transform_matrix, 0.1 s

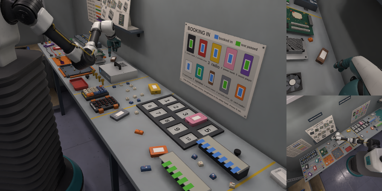R 546 -409 113, 0 0 -100, 100 -9 0, 96, tips 16 -12 123, 24 106 124, 7 107 126, -10 40 66, -22 39 60. Base. Camera -950 -766 634, 87 8 -49, 10 -99 1
matrix: 0.087 0.996 -0.003 0.546 0.996 -0.087 0.002 -0.409 0.002 -0.003 -1.000 0.113; gripper: 0.096; thumb: 0.016 -0.012 0.123; index: 0.024 0.106 0.124; middle: 0.007 0.107 0.126; ring: -0.010 0.040 0.066; little: -0.022 0.039 0.060
base: 0.000 0.000 0.000

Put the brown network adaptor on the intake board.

matrix: 0.088 0.996 -0.003 0.543 0.996 -0.088 0.001 -0.411 0.001 -0.003 -1.000 0.113; index: 0.024 0.105 0.124
base: 0.031 0.027 0.088
